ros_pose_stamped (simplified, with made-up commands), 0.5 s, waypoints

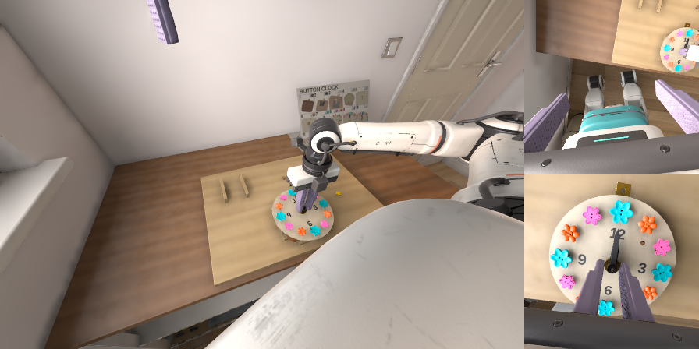R 318 -352 81, 0 0 -100, -31 -95 0, 23. L 340 -30 531, 0 0 -100, 0 -100 0, 128. Base. Camera 136 -49 543, 57 -43 -70, -60 -80 0
right_pose: {position: {x: 0.3184, y: -0.3523, z: 0.0815}, orientation: {x: -0.988, y: 0.156, z: 0.001, w: 0.001}}
right_gripper: {position: 0.0227}
left_pose: {position: {x: 0.3402, y: -0.0296, z: 0.5308}, orientation: {x: 1.000, y: 0.000, z: 0.000, w: 0.000}}
left_gripper: {position: 0.1280}
base: {forward: 0.0000, left: 0.0000, turn_left: 0.000}

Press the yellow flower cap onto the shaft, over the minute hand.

right_pose: {position: {x: 0.3163, y: -0.3797, z: 0.1042}, orientation: {x: -0.991, y: 0.135, z: 0.001, w: 0.001}}
right_gripper: {position: 0.0287}
base: {forward: -0.0002, left: 0.0000, turn_left: 0.000}
